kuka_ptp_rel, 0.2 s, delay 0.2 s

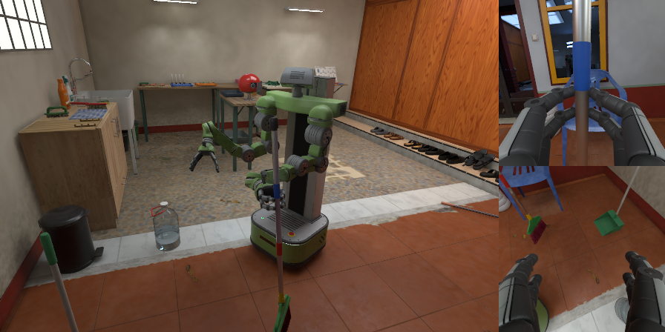R joints 22 -15 78 71 93 -139 100, 547 -223 712, 49 45 -74, 67 -74 0, 126, tips 18 -74 147, 18 74 147, -18 74 147, -18 -74 147. L joints -4 -5 92 10 64 81 -34, 648 394 801, 42 90 9, 91 -41 -10, 15, tips 18 15 146, 18 -16 146, -18 -15 146, -18 16 145. Torso joints 333. Base. Camera 1387 984 1347, -65 -65 -39, -72 70 2

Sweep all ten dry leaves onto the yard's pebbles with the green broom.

R: PTP_REL {A1 0.07, A2 -0.05, A3 0.03, A4 0.02, A5 0.08, A6 -0.02, A7 -0.01}
L: PTP_REL {A1 -0.04, A2 -0.08, A3 0.10, A4 0.03, A5 -0.04, A6 0.05, A7 -0.04}
L: GRIP(0.2)
SET_base({forward 12.6, left -0.6, turn_left 6.96})
